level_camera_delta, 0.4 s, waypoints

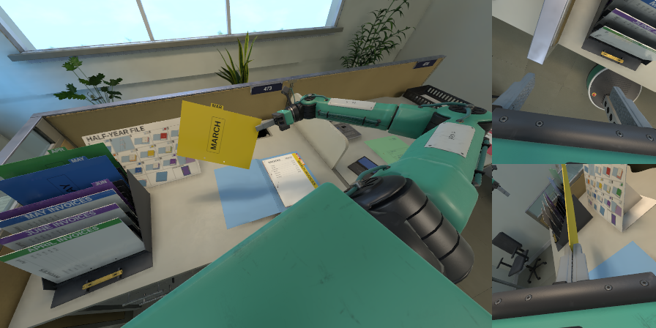R 50 398 517, -93 29 -24, -7 51 86, 0. L -684 286 -23, 0 100 0, 83 0 56, 110. Base. Head -34 50. Camera 720, 0 77 64, 100 0 0

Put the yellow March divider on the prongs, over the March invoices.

R605554460466536514501 L500500500500500500500 B500500500
